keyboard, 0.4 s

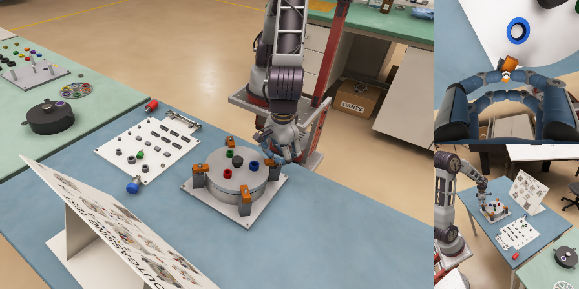R 192 576 634, 11 99 8, -57 0 82, 10, tips 19 -13 130, 18 13 132, -18 7 130, -18 -7 130. Base. Camera 665, 2 64 77, 100 -2 0

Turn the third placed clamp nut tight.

> a15 r1 w8 q50 z12 thumb 0 -7 1 index 0 8 -1 middle 0 8 1 ring 0 -8 1
